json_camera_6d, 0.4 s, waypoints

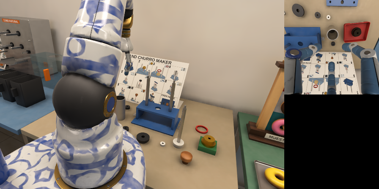R -92 -115 783, -8 88 47, -58 -42 69, 56, tips 0 -36 147, 31 18 147, -32 18 147. Base. Camera 511, 5 -90 -44
{"arm": {"position": [-0.092, -0.115, 0.783], "rotation": [-0.808, 0.214, -0.549, -0.584, -0.423, 0.693], "gripper": 0.056, "thumb": [0.000, -0.036, 0.147], "index": [0.031, 0.018, 0.147], "middle": [-0.032, 0.018, 0.147]}, "base": [0.000, 0.000, 0.000]}

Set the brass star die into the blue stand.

{"arm": {"position": [0.047, -0.114, 0.706], "rotation": [-0.811, 0.210, -0.546, -0.580, -0.403, 0.708], "gripper": 0.057, "thumb": [0.000, -0.036, 0.147], "index": [0.032, 0.019, 0.147], "middle": [-0.032, 0.018, 0.147]}, "base": [0.000, 0.000, 0.000]}
